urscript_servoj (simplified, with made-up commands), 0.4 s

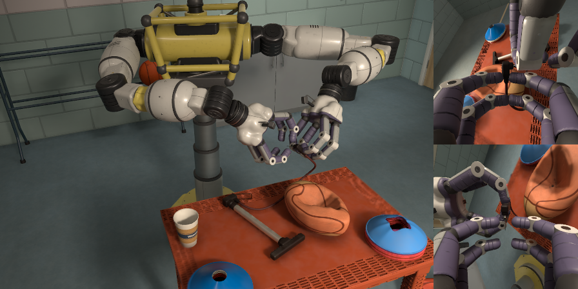R joints 83 -4 -79 63 -65 62 -79, 653 374 936, -27 71 -65, 63 -38 -68, 26, tips 29 -26 211, 29 26 211, -29 25 211, -29 -25 211. L joints 54 83 -55 127 -107 45 -105, 693 443 913, 64 -37 -67, -74 -55 -40, 10, tips 30 18 211, 29 -17 211, -29 -1 207, -29 17 208. Torso joints 546. Camera 1855 216 1639, -86 -7 -50, -6 100 -4
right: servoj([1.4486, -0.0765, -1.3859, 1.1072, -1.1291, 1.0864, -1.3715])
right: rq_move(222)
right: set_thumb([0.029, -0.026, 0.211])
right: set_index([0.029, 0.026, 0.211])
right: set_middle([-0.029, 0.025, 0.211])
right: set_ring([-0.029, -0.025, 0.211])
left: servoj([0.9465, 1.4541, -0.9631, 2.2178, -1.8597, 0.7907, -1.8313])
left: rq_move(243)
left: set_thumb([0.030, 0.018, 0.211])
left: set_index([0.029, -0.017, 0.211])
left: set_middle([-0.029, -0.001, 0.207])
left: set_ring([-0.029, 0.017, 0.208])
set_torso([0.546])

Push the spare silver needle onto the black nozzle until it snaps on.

right: servoj([1.4865, -0.0071, -1.3528, 1.1599, -1.1033, 1.1342, -1.3551])
right: set_thumb([0.029, -0.025, 0.211])
right: set_middle([-0.029, 0.026, 0.211])
right: set_ring([-0.029, -0.025, 0.210])
left: servoj([0.9467, 1.4546, -0.9628, 2.2188, -1.8599, 0.7908, -1.8305])
left: rq_move(255)
left: set_thumb([0.030, -0.004, 0.196])
left: set_index([0.029, 0.015, 0.191])
left: set_middle([-0.029, 0.025, 0.188])
left: set_ring([-0.029, -0.011, 0.190])
